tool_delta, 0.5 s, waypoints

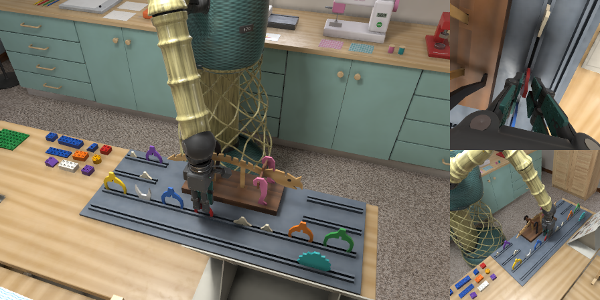R -71 859 747, 0 100 0, -32 0 -95, 19. Base. Camera 935, 0 66 75, 100 1 0

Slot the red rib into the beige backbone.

R500500500500500500481 B500500501
